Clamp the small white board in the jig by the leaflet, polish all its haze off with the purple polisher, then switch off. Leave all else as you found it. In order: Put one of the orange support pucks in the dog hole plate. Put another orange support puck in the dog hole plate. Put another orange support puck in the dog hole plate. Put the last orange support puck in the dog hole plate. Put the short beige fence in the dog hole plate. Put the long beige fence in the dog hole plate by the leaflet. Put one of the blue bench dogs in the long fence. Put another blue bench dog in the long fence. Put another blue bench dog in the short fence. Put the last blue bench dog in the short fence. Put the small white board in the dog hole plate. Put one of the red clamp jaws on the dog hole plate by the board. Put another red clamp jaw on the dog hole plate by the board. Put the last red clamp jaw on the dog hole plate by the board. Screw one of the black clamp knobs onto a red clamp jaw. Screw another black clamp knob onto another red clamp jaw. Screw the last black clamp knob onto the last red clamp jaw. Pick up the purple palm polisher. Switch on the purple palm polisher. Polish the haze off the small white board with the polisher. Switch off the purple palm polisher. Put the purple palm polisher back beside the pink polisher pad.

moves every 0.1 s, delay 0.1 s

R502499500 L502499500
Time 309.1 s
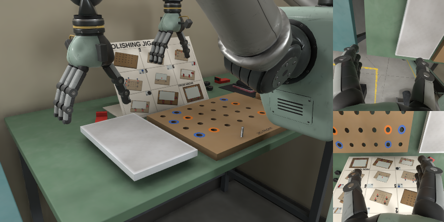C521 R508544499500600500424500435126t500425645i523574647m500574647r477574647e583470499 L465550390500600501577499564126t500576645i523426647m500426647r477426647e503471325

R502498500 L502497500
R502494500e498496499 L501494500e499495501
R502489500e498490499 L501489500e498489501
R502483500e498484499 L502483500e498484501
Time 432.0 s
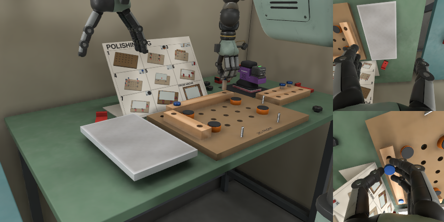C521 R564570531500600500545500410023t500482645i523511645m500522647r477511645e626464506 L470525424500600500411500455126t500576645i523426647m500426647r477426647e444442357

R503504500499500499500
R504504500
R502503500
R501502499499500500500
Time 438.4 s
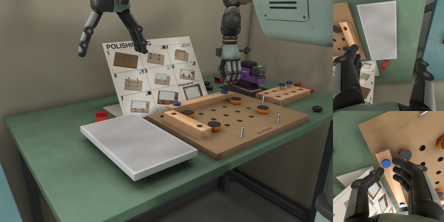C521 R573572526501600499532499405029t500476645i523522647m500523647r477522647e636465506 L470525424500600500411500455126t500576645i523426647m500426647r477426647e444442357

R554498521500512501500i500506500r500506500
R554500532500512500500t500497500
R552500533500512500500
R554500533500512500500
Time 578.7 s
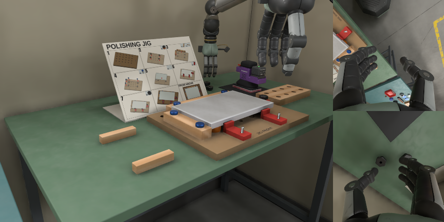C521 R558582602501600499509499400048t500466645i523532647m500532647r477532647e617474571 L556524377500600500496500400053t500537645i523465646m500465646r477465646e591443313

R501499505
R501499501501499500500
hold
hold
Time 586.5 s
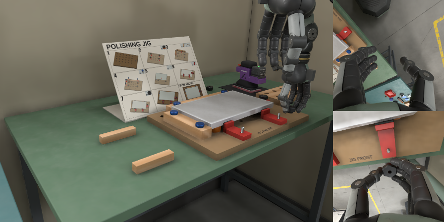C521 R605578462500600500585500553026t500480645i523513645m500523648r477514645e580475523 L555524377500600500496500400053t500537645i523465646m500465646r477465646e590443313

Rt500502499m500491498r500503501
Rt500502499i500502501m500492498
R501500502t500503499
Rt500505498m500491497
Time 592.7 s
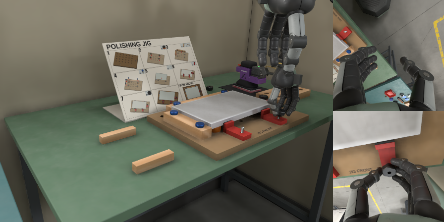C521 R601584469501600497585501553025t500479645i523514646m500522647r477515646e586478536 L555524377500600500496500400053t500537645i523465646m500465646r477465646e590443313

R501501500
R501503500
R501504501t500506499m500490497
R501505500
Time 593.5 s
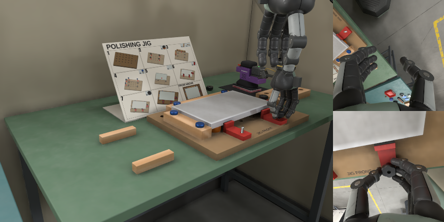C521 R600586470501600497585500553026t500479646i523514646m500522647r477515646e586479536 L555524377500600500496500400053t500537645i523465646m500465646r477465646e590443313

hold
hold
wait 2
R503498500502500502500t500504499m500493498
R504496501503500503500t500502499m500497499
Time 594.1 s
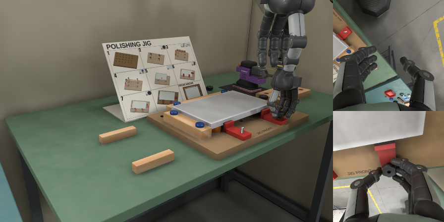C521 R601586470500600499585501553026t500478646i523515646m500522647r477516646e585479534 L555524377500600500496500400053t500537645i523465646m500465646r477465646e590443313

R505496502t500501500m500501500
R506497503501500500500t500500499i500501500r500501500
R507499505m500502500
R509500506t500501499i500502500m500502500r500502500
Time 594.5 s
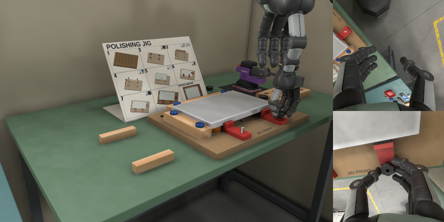C521 R602585470499600500585501553033t500473646i523516646m500523647r477516646e584479533 L555524376500600501496501400053t500537645i523465646m500465646r477465646e590443313

R510500506t500502499i500503500m500503500r500503500
R511500507t500500499i500507500m500506500r500507500
R512500508t500499498i500511500m500508499r500511500
R512500510t500499498i500514501m500510500r500513501
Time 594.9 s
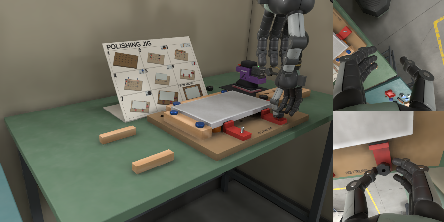C521 R604585471499600499585501553047t500464646i523521646m500528647r477522646e585479535 L555524376500600501496501400053t500537645i523465646m500465646r477465646e590443313

R509500514t500498498i500514501m500510500r500514501
R505500518t500499498i500514501m500511500r500513501
R505500520t500501498i500511500m500509500r500511500
R509500519t500504498m500505499
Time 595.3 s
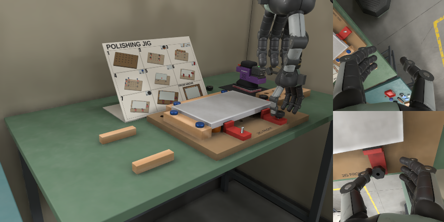C521 R606585478499600500585501553072t500451644i523538647m500541647r477538647e588479540 L555524377500600501496501400053t500537645i523465646m500465646r477465646e590443313

R513500514t500507499m500501500
R517500509t500509499
R520499501t500510500
R521499494t500511500
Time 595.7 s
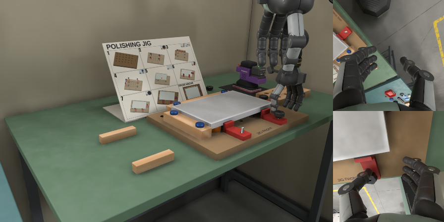C521 R611585481499600500586501552065t500458643i523541646m500541647r477541647e590480543 L555524377500600500496500400053t500537645i523465646m500465646r477465646e591443313

R518499487
R512500484t500503501
R506500483t500500501
R500500485t500497501
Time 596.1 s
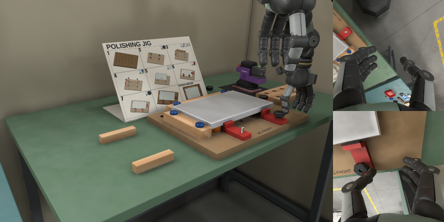C521 R615585474499600500585500553061t500462644i523541646m500541647r477541647e586483535 L556524376500600501496501400053t500537645i523465646m500465646r477465646e591443313

R495500488t500495501
R492500490
R487500495t500493501
R485500500t500493501e500492504
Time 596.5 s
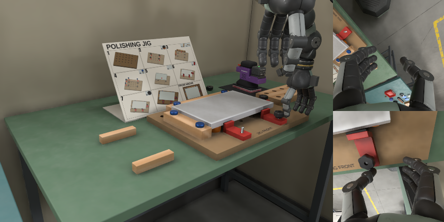C521 R612585470500600500585500553062t500461645i523541646m500541647r477541647e584483531 L556524377500600500496500400053t500537645i523465646m500465646r477465646e590443313

R484500506t500493501
R485500512t500494500
R489500518t500497500
R495500521
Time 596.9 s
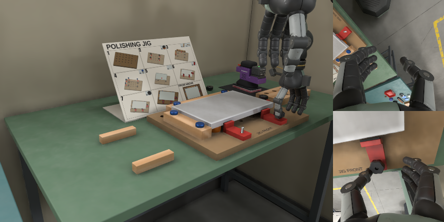C521 R606585474500600500585501553072t500451645i523541646m500541647r477541647e586480536 L555524376500600501496501400053t500537645i523465646m500465646r477465646e590443313

R502500520t500503500
R508500517t500505500
R513500513t500507500
R516499508t500509500
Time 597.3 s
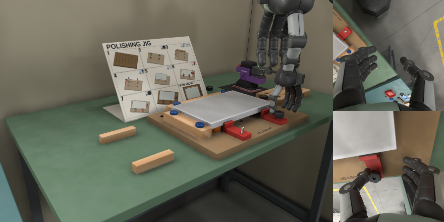C521 R608585481499600500585501552073t500450645i523541646m500541647r477541647e590479543 L555524377500600500496500400053t500537645i523465646m500465646r477465646e590443313

R519499501t500510500
R521500495t500512499
R521500487t500511499
R519500479t500509499
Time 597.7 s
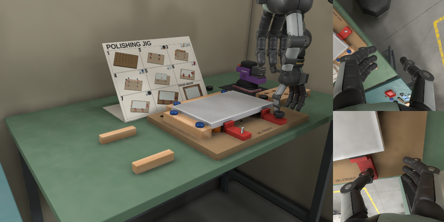C521 R613585480499600500586501551062t500461644i523541646m500541647r477541647e589481541 L555524378500600500496500400053t500537645i523465646m500465646r477465646e591443313

R509500479
R501499483t500498501
R495500488t500495501
R491500491
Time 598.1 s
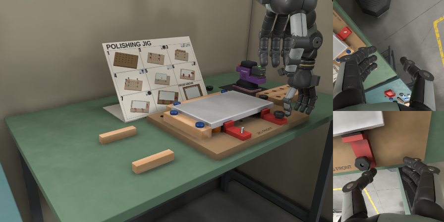C521 R614585471500600500585500553062t500461645i523541646m500541647r477541647e585483532 L555524376500600501496501400053t500537645i523465646m500465646r477465646e591443313

R488500496t500495500
R487499500t500496500
R485499506t500495500
R485499512
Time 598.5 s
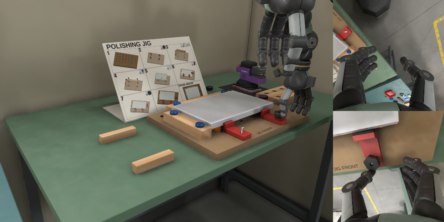C521 R608585471500600500584500554068t500455645i523541646m500541647r477541647e585482533 L556524376500600501496501400053t500537645i523465646m500465646r477465646e590443313

R488500518t500498500e508492518
R495501521e509493518
R502500520t500503500
R508499517t500505500
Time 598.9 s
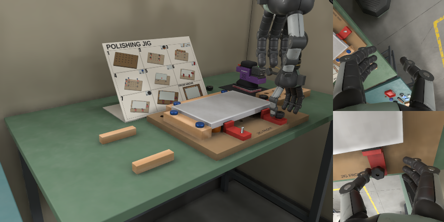C521 R606585478499600500585501553072t500451645i523541646m500541647r477541647e588479540 L555524377500600500496500400053t500537645i523465646m500465646r477465646e590443313

R514499513t500507500
R516500508t500508500
R513500503t500509500
Rt500510500
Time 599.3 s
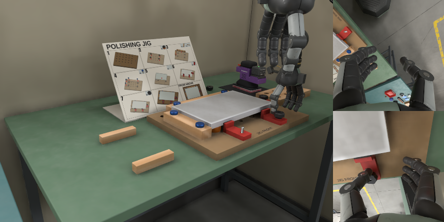C521 R609585482499600500585501552067t500456645i523541646m500541647r477541647e590480544 L555524377500600500496500400053t500537645i523465646m500465646r477465646e591443313

Rt500508500
hold
hold
R504499499t500501500
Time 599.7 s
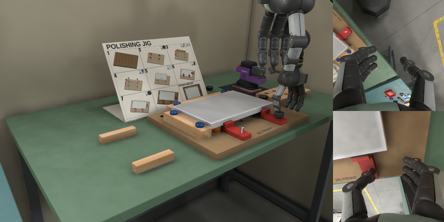C521 R610585481499600500585501552061t500462645i523541646m500541647r477541647e590480544 L556524377500600500496500400053t500537645i523465646m500465646r477465646e591443313

R510500496500498500500t500499500
R516500493500498499500t500498500
R516500488t500496500
R513500485t500495500
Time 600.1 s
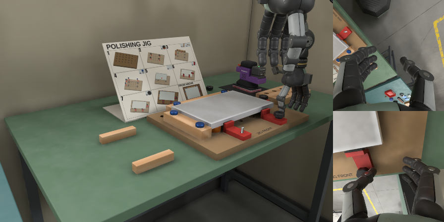C521 R614585479500600500585500553061t500463645i523541646m500541647r477541647e588482540 L556524377500600500496500400053t500537645i523465646m500465646r477465646e591443313

R507499484t500494500
R501499484t500494500
R496500486t500497500
R492500490t500499500
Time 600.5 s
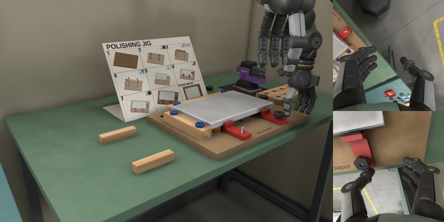C521 R615585472500600500584500554066t500458645i523541646m500541647r477541647e584483531 L555524376500600501496501400053t500537645i523465646m500465646r477465646e590443313

R489500495
R487499500
R486499506
R488499511
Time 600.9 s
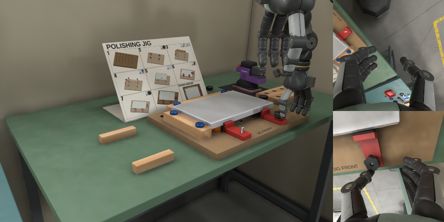C521 R609585470501600500584500554066t500457645i523541646m500541647r477541647e585482533 L555524377500600501496501400053t500537645i523465646m500465646r477465646e590443313

R490500516
R495500520e508491518
R502500521t500506500e509494518
R509500518e509499516
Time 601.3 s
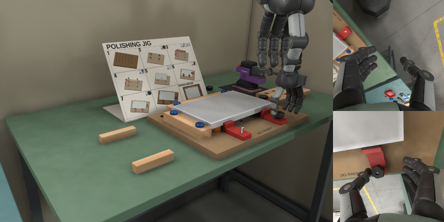C521 R605585477500600500584500554073t500451645i523541646m500541647r477541647e588479540 L555524377500600501496500400053t500537645i523465646m500465646r477465646e590443313

R515500514t500510501e507501511
R520500508t500512501
R522500501t500514500
R524500493t500515500
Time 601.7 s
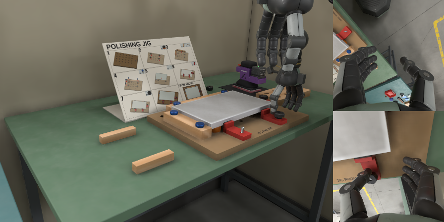C521 R609585482499600501586501552069t500454645i523541646m500541647r477541647e590480543 L555524377500600500496500400053t500537645i523465646m500465646r477465646e591443313

R523500484t500512499
R516500480
R506499483t500497500
R500500485t500494500
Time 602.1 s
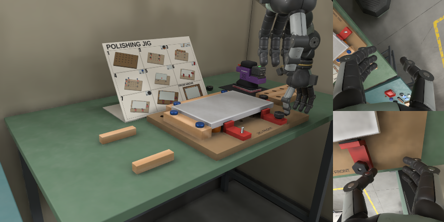C521 R616585475500600500585500553059t500464645i523541646m500541647r477541647e586483535 L556524376500600501496501400053t500537645i523465646m500465646r477465646e591443313

R495501488t500493500
R492500492t500495500
R489499496
R487499499
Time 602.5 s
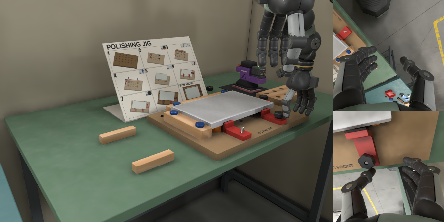C521 R612586470501600500584499554064t500459645i523541646m500541647r477541647e584483531 L555524377500600500496500400053t500537645i523465646m500465646r477465646e590443313

R486499505t500497500
R487500511
R489500517
R494500521
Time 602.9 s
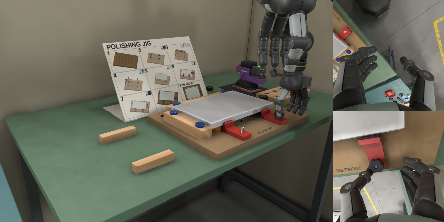C521 R606586474500600500584500554072t500451645i523541646m500541647r477541647e586481536 L555524376500600501496501400053t500537645i523465646m500465646r477465646e590443313

R502500521t500504501
R509500518t500507501
R515500513t500510501
R517500508t500504500i500498500m500498500r500498500e503500505
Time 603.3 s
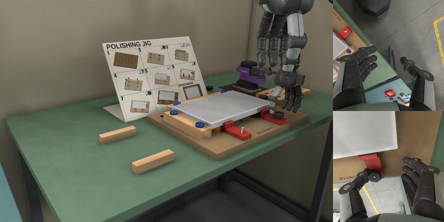C521 R607586481499600500585500553075t500448645i523541646m500541647r477541647e590480543 L555524377500600500496500400053t500537645i523465646m500465646r477465646e590443313

R511500504t500507500
R502500501t500514500i500494500m500495500r500495500
R492500495t500524498i500490499m500490499r500490499
R485500489t500525497i500489499m500489498r500489498
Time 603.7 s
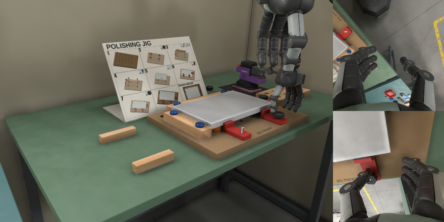C521 R606586480500600500585500553054t500462645i523534646m500534646r477534646e590480544 L556524377500600500496500400053t500537645i523465646m500465646r477465646e591443313

R484499484t500526494i500485497m500485497r500485497
R488499479t500521495i500485498m500485498r500485498
R496499476t500517495i500486498m500485498r500485498
R505497475t500492504i500504502m500503502r500503502
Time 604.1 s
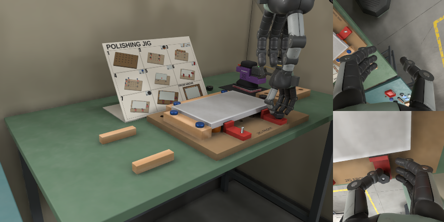C521 R599586474500600501585500553021t500480641i523519644m500519644r477520644e586480537 L555524377500600500496500400053t500537645i523465646m500465646r477465646e590443313

R511492482t500488505
R510488492499495500500t500488504m500509502
R504491499500477500500t500492502i500504501m500504501
R500497502500459500500t500498500m500501500e498489497
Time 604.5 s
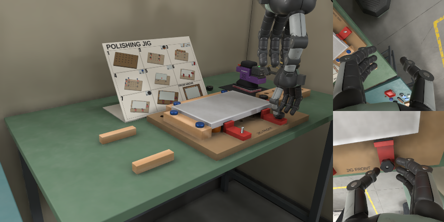C521 R602583469500600500576500565041t500469646i523527646m500527647r477526646e584478532 L556524376499600501496501400053t500537645i523465646m500465646r477465646e591443313

R499500503500450500500t500502499
R499500502500448500500
R500499501500447500500t500503499
R501499500500447500500e498489494
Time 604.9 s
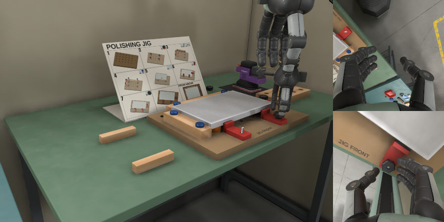C521 R601583470500600500510500599039t500470645i523527646m500527646r477527646e583474531 L555524377500600500496500400053t500537645i523465646m500465646r477465646e590443313

R502499500501447500500
R501500500501451500500
R500505500500469500500
R500510501t500501500i500499500m500499500r500499500
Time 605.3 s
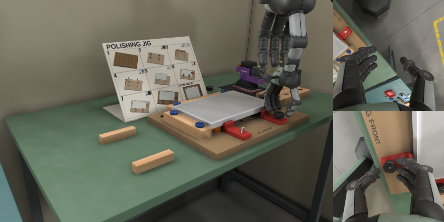C521 R601584469500600500446500584039t500471645i523527646m500527646r477527646e582471528 L555524376500600501496501400053t500537645i523465646m500465646r477465646e590443313

R501508502t500505500i500495500m500495500r500495500
R501503501500500500500t500508500i500492500m500492500r500492500
Rt500511500i500489500m500489500r500489500
R502499500t500512500i500489500m500501500r500489500
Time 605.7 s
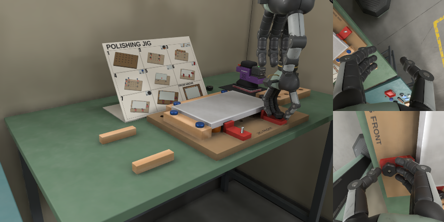C521 R601586470500600500446500584029t500477645i523520647m500524647r477520646e582473528 L555524377500600500496500400053t500537645i523465646m500465646r477465646e590443313

Rt500501499i500501500m500498499r500501500
Rt500509496i500499498m500492497r500499498
Rt500517491i500495496m500485495r500495496
Rt500514493i500494497m500487496r500495497
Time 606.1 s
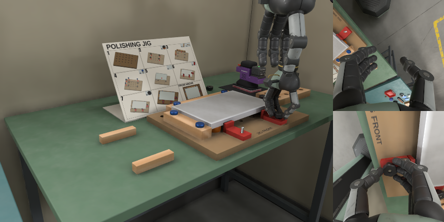C521 R601586469500600500446500584025t500482644i523514644m500525647r477514644e582473528 L555524377500600501496500400053t500537645i523465646m500465646r477465646e591443313

Rt500510496i500496499m500487497r500497499
Rt500509497r500500501
Rt500512496i500499501m500485497r500499501
Rt500508498i500501501m500487497r500500501
hold
Rt500509497
R501500501499504500500t500510497i500499500m500487497r500499500
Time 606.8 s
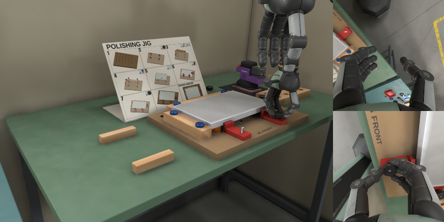C521 R601586470500600501446500584026t500481644i523513645m500524647r477513645e582473528 L555524377500600501496500400053t500537645i523465646m500465646r477465646e590443313

R501500501499521500500
R502499501500540500500
R502500501500549500500
R502500501500551500500t500513495i500499500m500485496r500498500e502507505
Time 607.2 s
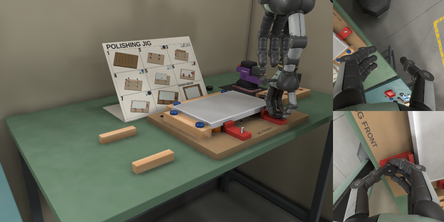C521 R601586469500600500483500599026t500481645i523512644m500524647r477512645e583476530 L555524377500600501496501400053t500537645i523465646m500465646r477465646e590443313

R502500501500550500500t500516493i500497499m500484495r500497499
R503500502500551500500t500518492i500496499m500483495r500496499
R503499502499551500500t500521491i500495498m500481494r500496498
R504500502499551500500t500523489i500495498m500480493r500495498
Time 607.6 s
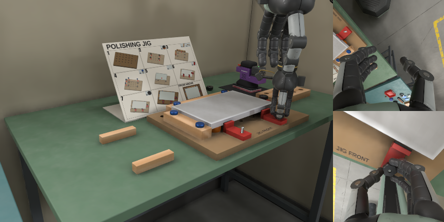C521 R600586469500600500555500583025t500481644i523509644m500524647r477509644e584480533 L555524376500600501496501400053t500537645i523465646m500465646r477465646e590443313

R504500502500551500500t500524488m500479493
R505499501500551500500t500526488i500496499m500478493r500496499e502507502
R505499501500550500500e502506502
R506499501499551500500e504507504
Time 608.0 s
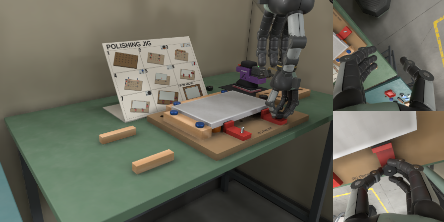C521 R600586470500600500598500522024t500481644i523506643m500523647r477506643e585483534 L555524377500600500496500400053t500537645i523465646m500465646r477465646e591443313

R506499500499550500500i500498499m500477493r500499500
R506499500499551500500e501502500
R506499499499551500500e498496496
R506499498499551500500e499499498
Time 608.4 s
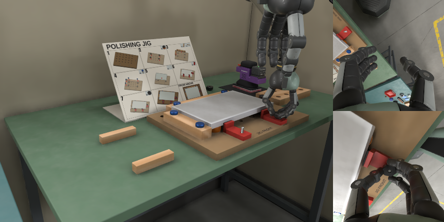C521 R600586470500600500586500449024t500481645i523505643m500523647r477505643e586484535 L555524377500600500496500400053t500537645i523465646m500465646r477465646e591443313

R506499498499551500500e502506501
R506499498499551500500e499499499
R505499497499551500500e497495496
R505499497499551500500e499499499
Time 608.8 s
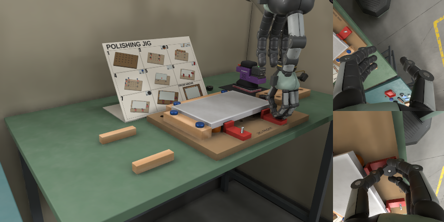C521 R600586471499600500518500402024t500481645i523505643m500523648r477505643e586483535 L555524377500600500496500400053t500537645i523465646m500465646r477465646e591443313

R504499496499551500500e501505501
R504499496499550500500e501505500
R503499496499551500500e497495496
R503499496499551500500e498497498
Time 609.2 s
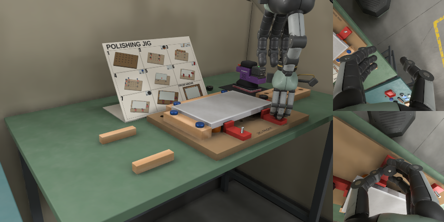C521 R601586471500600500453500412024t500482644i523505643m500524648r477505643e586484535 L555524377500600500496500400053t500537645i523465646m500465646r477465646e591443313

R502499496499551500500i500499500m500476491e501504500
R501499496499547500500e502507502
R501499497499530500500
hold
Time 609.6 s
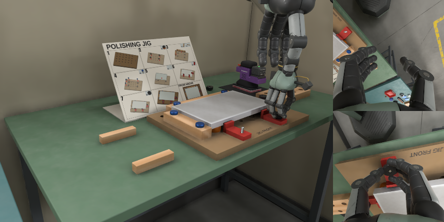C521 R601586471500600500407500463024t500483644i523506643m500524648r477505643e587486536 L556524377500600500496500400053t500537645i523465646m500465646r477465646e591443313

R500499497
R500499497500500500500
hold
hold
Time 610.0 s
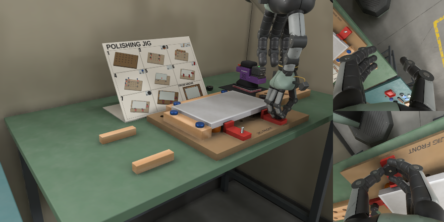C521 R602586471500600500406500467024t500483644i523506643m500524648r477506643e587486536 L556524377500600500496500400053t500537645i523465646m500465646r477465646e591443313

R501499500500500500500
hold
Rt500523488m500474490
hold
R501499501
hold
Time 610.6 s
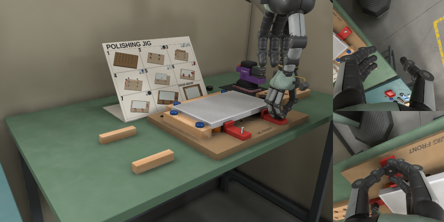C521 R602586471500600500406500467024t500483644i523506643m500525648r477506643e587486536 L555524377500600500496500400053t500537645i523465646m500465646r477465646e591443313

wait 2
Rt500522489m500478492
Rt500511496i500499500m500487497r500499500
Rt500499500i500500501m500499500r500501500
Ri500501500m500501500
Rr500501500
Rt500500499i500502500r500502500
Rt500499500i500503500m500501500r500503500
Rt500495500i500508501m500504500r500508501
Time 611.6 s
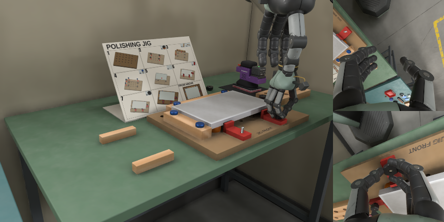C521 R602586471500600500406500467029t500481644i523508643m500528648r477507643e587486536 L555524377500600501496500400053t500537645i523465646m500465646r477465646e590443313

Rt500490500i500518502m500507499r500518502
R501500500i500522502r500522503
Rt500494500i500515502m500502499r500516502
Ri500506501m500498499r500507501
